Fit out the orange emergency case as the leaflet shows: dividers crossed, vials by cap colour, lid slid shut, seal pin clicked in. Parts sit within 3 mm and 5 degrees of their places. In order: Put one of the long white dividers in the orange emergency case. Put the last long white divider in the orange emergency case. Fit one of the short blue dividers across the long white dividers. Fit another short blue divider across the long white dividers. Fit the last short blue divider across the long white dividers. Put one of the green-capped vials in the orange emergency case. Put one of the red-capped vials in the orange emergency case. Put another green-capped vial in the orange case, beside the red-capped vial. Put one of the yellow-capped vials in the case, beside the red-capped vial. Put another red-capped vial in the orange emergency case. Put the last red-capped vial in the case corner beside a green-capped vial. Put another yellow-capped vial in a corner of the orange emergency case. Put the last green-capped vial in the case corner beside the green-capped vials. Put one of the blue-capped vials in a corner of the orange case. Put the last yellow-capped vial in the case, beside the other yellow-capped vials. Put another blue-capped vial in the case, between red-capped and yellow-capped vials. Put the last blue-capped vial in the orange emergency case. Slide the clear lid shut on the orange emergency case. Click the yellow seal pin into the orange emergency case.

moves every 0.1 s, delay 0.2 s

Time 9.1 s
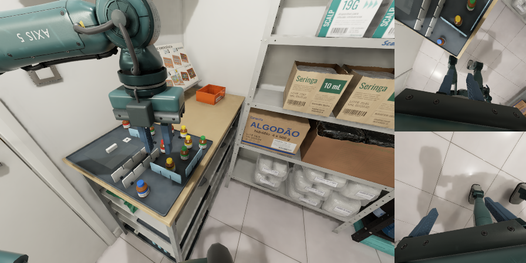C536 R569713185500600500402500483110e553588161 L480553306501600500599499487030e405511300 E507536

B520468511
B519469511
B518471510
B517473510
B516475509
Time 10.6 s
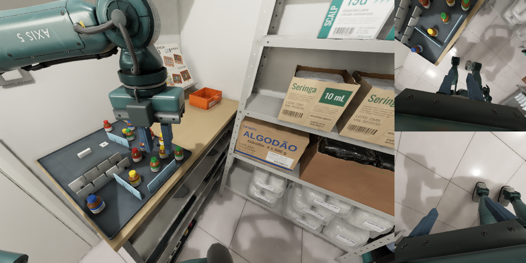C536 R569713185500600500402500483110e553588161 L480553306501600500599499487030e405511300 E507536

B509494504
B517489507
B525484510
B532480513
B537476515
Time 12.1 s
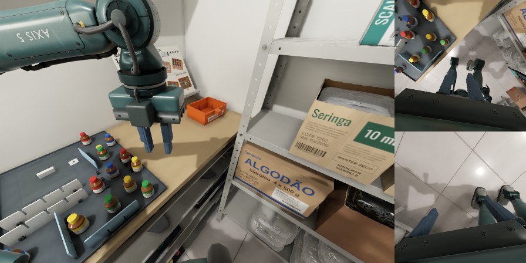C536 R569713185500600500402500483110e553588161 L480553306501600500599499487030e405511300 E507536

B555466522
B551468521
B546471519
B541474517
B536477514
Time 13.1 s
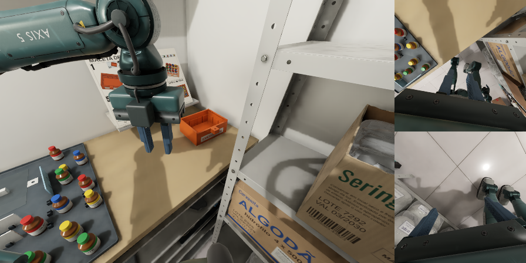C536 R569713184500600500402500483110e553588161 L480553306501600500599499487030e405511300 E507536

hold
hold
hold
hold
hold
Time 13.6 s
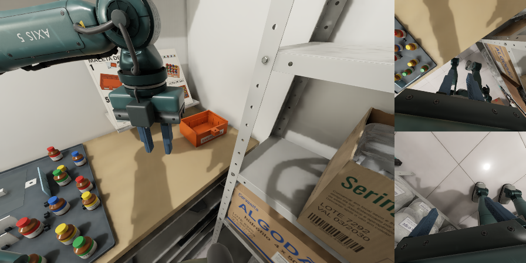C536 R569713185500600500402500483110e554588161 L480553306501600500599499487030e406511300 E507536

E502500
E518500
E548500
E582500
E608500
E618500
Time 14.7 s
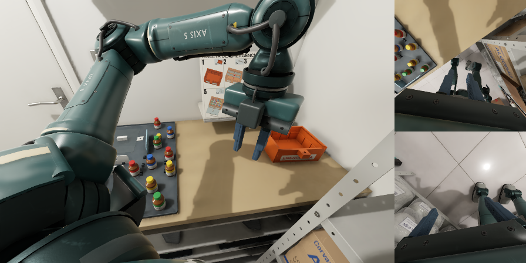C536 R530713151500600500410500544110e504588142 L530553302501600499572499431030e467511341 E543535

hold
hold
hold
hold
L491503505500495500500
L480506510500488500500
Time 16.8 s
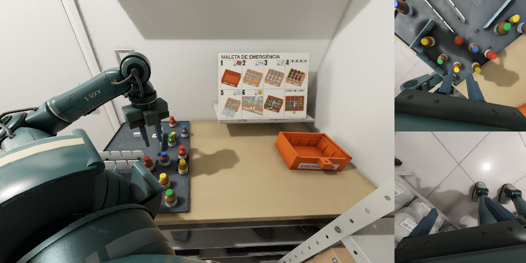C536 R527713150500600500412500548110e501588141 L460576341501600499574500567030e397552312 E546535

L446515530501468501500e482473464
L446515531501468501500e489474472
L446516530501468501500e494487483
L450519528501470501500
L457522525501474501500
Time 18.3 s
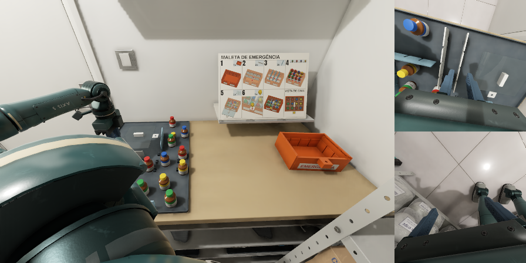C536 R527713150500600500412500548110e501588142 L418601363500600501497499600020e389542294 E546535

L500525500
L500520500
L500512500
hold
hold
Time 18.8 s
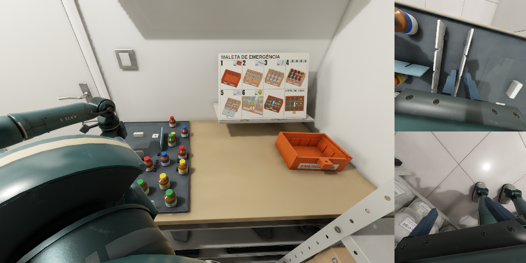C536 R527713150500600500412500548110e501588142 L419611363500600501497499600020e389543295 E546535

hold
L500500500500500500480
hold
hold
hold
hold
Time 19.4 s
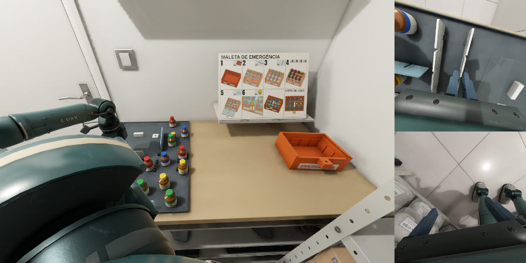C536 R527713150500600500412500548110e501588142 L419611363500600501497499600003e389543295 E546535

hold
L500492500
L500479500e500500497
L500462500e498500496
Re501500500 L500448500e499497498
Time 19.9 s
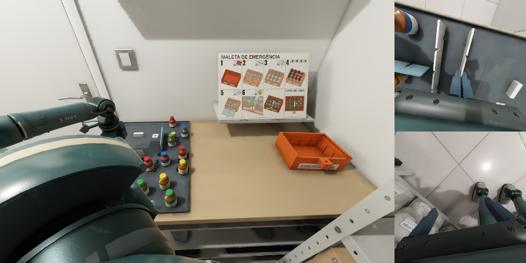C536 R527713150500600500412500548110e501588142 L419607363500600501497499600002e389542295 E546535

L500447500e501495501
L500458499e501495502
L500473500e501497503
L500488500e501499503
hold
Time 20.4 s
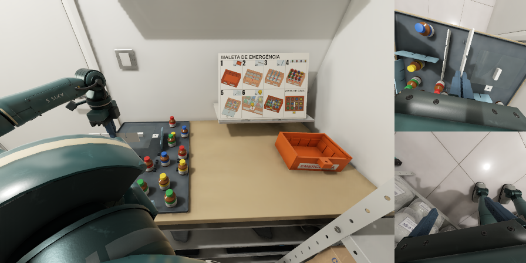C536 R527713150500600500412500548110e500588141 L419584363500600501497499600002e389541294 E546535

hold
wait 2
B499500497
B499500488
B499499476
B498498463
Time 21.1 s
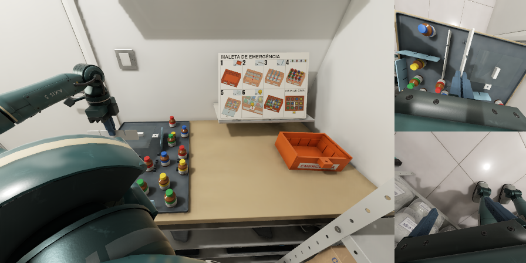C536 R527713150500600500412500548110e500588141 L419584363500600501497499600002e389541295 E546535

B497497451
B496497440
B496497432
B496497427
B495497423
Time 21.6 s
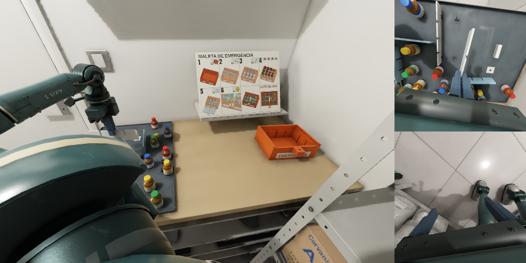C536 R527713150500600500412500548110e498588141 L419584363500600501497499600002e391541297 E546535

B495496421
B495496421
B496496424
B496497429
B496497437
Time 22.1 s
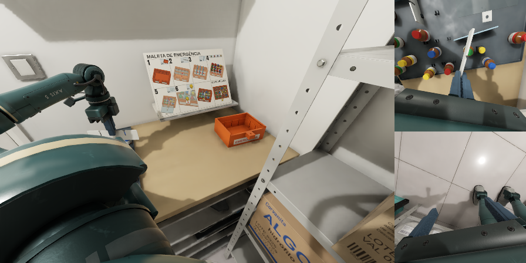C536 R527713150500600500412500548110e500588141 L419584363500600501497499600002e389541295 E546535

B496498446
B497498457
B498499469
B499499482
B500500490
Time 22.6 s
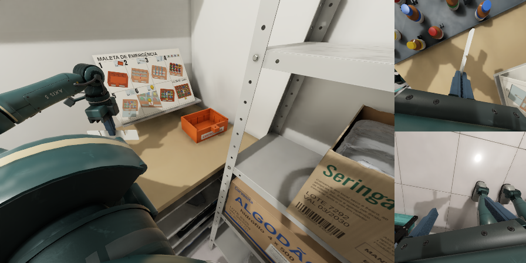C536 R527713150500600500412500548110e500588141 L419584363500600501497499600002e389541296 E546535

B503504484
B505510467
B507514452
B507514449
B506511458
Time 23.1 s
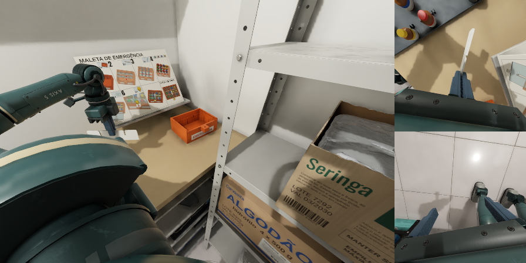C536 R527713150500600500412500548110e501588141 L419584363500600501497499600002e389541295 E546535

B503507476
hold
hold
hold
hold
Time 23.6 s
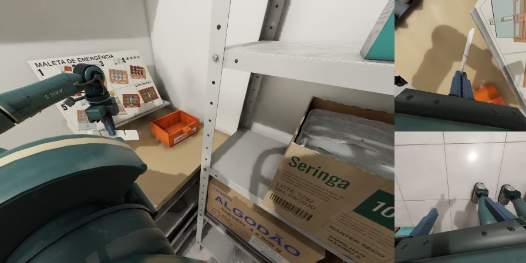C536 R527713150500600500412500548110e501588141 L419584363500600501497499600002e389541295 E546535

hold
L508500509500496500500
L518500519500492500500
L528500532500488500500
L535500540500485500500
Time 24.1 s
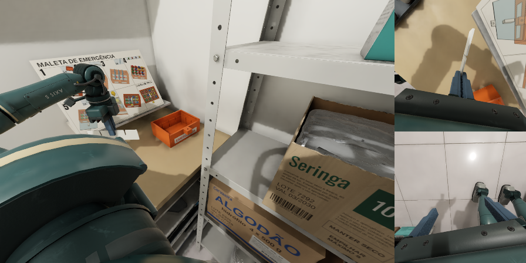C536 R527713150500600500412500548110e501588142 L421584365500600501493499600002e391540300 E546535

L540500545500482500500
L542500547501481501500
L542500548501481500500
L542500547501482500500
L542500547501482500500
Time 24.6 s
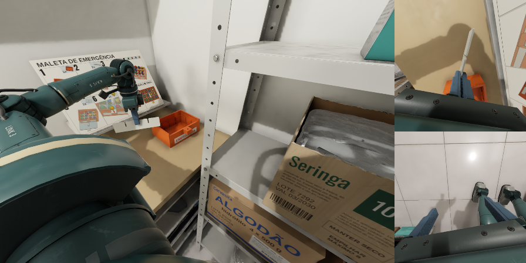C536 R527713150500600500412500548110e501588141 L440584387500600500464500593002e406541325 E546535

L542500547501481500500e554504541
Re501499500 L541502546501482500500e559500535
L537505542501484500500
L526512530501489501500
L514516517501493501500
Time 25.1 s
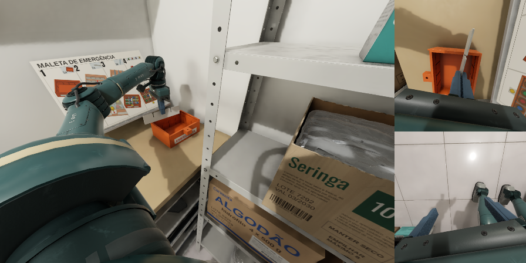C536 R527713150500600500412500548110e501588141 L464585413501600499434502575002e436543345 E546535

L504512508
hold
hold
hold
hold
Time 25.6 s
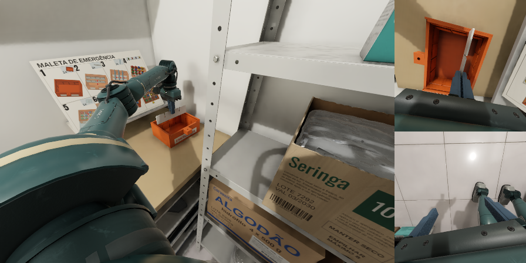C536 R527713150500600500412500548110e501588141 L468590417500600500430500571002e443544347 E546535

L500508500
L501516501
L500519501
L500516500
L500509500
L500503500
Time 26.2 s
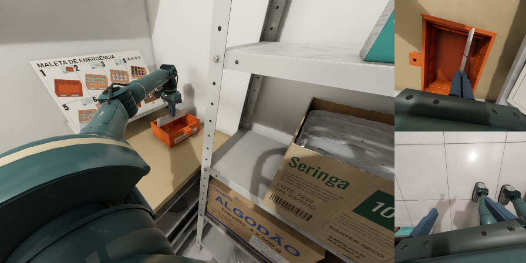C536 R527713150500600500412500548110e501588141 L468596417500600500430500571002e443546347 E546535

L500500500500500499500
hold
L500500500
L500501500
L501507500
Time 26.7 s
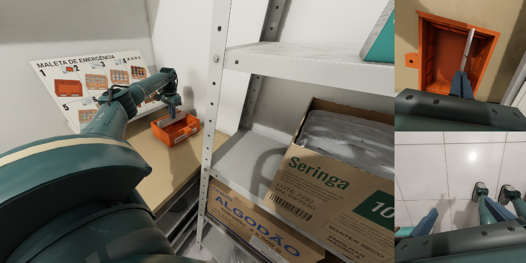C536 R527713150500600500412500548110e501588141 L468598417501600500430501571002e443547347 E546535

L501514500
L500522500
L500526500
L500525500
L500520500
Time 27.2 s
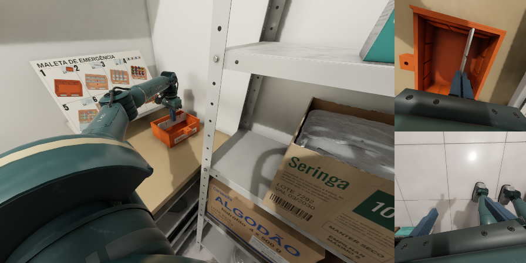C536 R527713150500600500412500548110e501588141 L468604417501600500430501571002e443550347 E546535

L500511500
L500504500
hold
hold
L500502500500499500529
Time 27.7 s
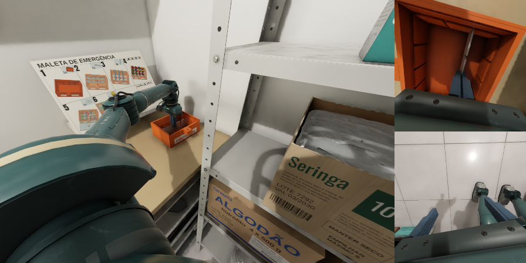C536 R527713150500600500412500548110e501588142 L468611418501600500430501571002e444552347 E546535

hold
hold
hold
hold
hold
L500493500
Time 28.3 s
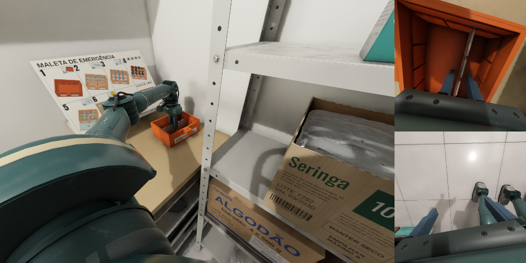C536 R527713150500600500412500548110e501588141 L468611417501600500429501570031e443552347 E546535

L500480500
L498464498500501500500
L494450493500503500500
L485452481500506500500
L472466466500510500500
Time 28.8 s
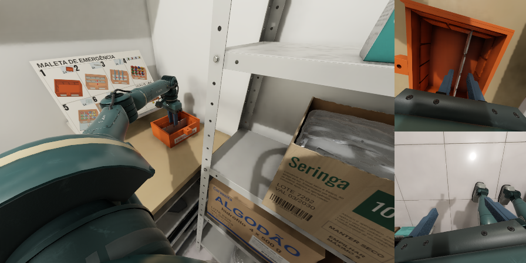C536 R527713150500600500412500548110e501588141 L467601417501600500430501571031e440547346 E546535

L463483455500514500500
L459494450499516500500
L459500448499516500500
L459501448499516500500e450492454
L459501448499516500500e456494450
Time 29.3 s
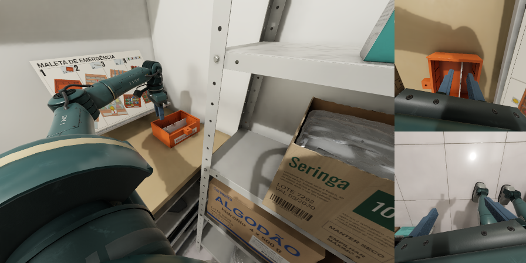C536 R527713150500600500412500548110e501588141 L449588395500600501449499586031e411542330 E546535

L460501448499516500500e462495448
L459501448499516500500
L459501448499516499500
L459501449499516499500e478497442
L461501451499516500500e483499441
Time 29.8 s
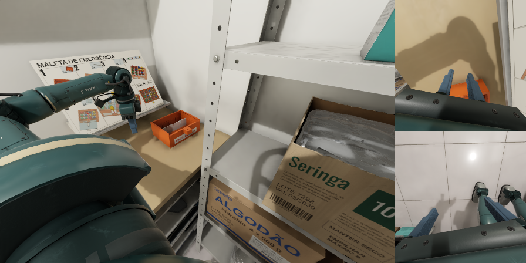C536 R527713150500600500412500548110e501588141 L427588368500600502475498597031e391538301 E546535

L467501458499513500500e489501449
L475501468499510500500
L485500481499506500500
L493500492499503500500
hold
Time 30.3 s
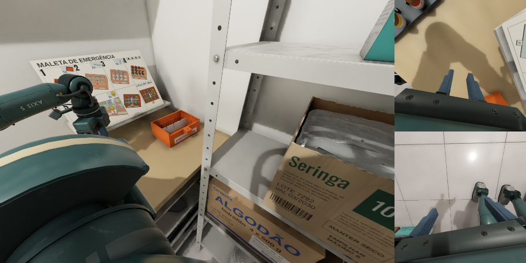C536 R527713150500600500412500548110e501588141 L412588349501600502496499600031e386538278 E546535

hold
hold
B500500503
B500500510
B500500521
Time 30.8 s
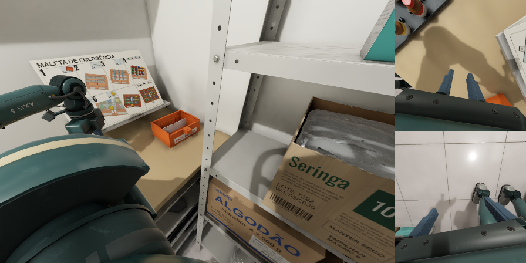C536 R527713150500600500412500548110e501588141 L412588349501600501497499600031e386538278 E546535

B500500532
B500500543
B500500553
B500500561
B500500568
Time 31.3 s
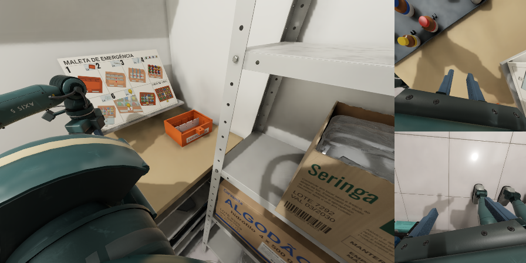C536 R527713150500600500412500548110e499588141 L412588349501600501497499600031e387538280 E546535

B500500574
B500500578
B500500581
B500500582
B500500581
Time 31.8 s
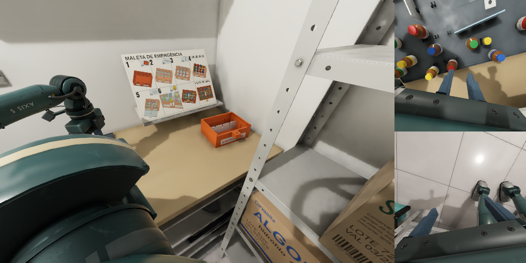C536 R527713150500600500412500548110e498588141 L412588349501600501497499600031e387538281 E546535

B500500579
B500500575
B499500569
B499500562
B500500554
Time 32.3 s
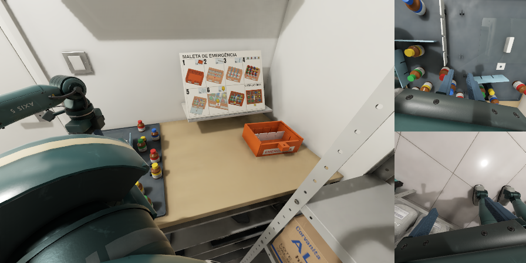C536 R527713150500600500412500548110e501588141 L412588349501600501497499600031e386538278 E546535

B500500545
B500500535
B500500524
B500500512
hold
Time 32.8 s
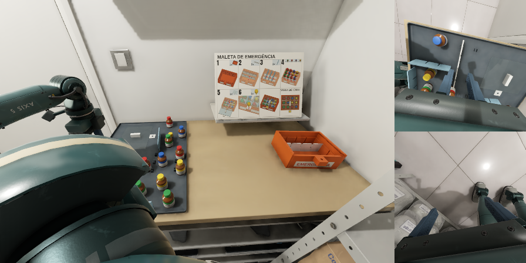C536 R527713150500600500412500548110e501588141 L412588349501600501497499600031e386538278 E546535

hold
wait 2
L500511500500500500490
L500523500
L500531501
L500533501e499508500
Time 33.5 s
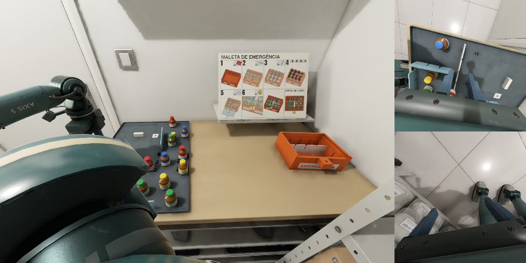C536 R527713150500600500412500548110e501588141 L412591349501600501497499600022e386538278 E546535

L500531500
L500527500
L500522500
L500518500
L500511500
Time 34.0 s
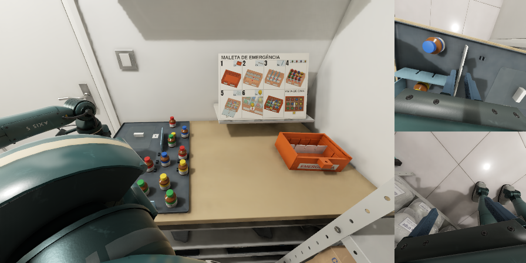C536 R527713150500600500412500548110e501588141 L412608349501600501497499600021e386541279 E546535

hold
hold
hold
L500500500500500500479
hold
hold
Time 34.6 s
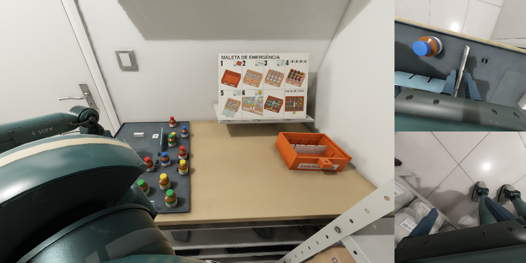C536 R527713150500600500412500548110e501588141 L412611349501600501497499600019e386542280 E546535

hold
hold
hold
L500492500e500502498
L500478500e500500496
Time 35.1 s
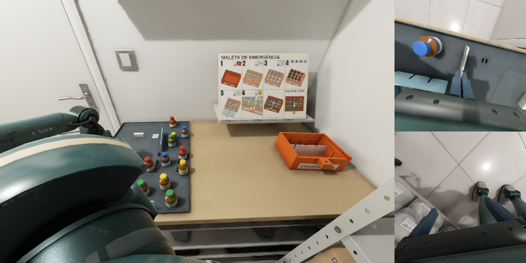C536 R527713150500600500412500548110e501588141 L412611349501600501497499600002e386542280 E546535

L500462499e500495495
L500449499e500490496
L500448500e500489498
L500458500e500491500
L500473500e500496501
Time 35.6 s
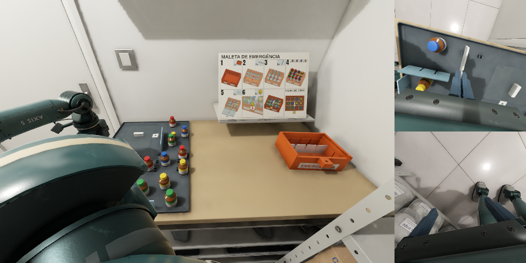C536 R527713150500600500412500548110e501588141 L412593349501600501497499600002e386538278 E546535

L500488500e500499501
Le500499500
hold
hold
B500500497
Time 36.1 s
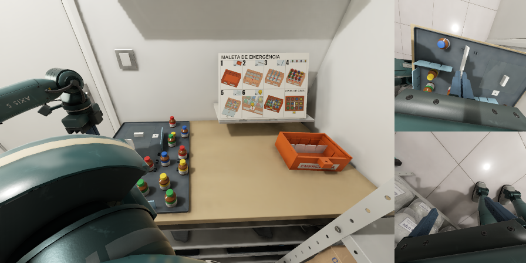C536 R527713150500600500412500548110e501588141 L412584349501600501497499600002e386537278 E546535

B500500487
B500500473
B500500458
B500500446
B500500436
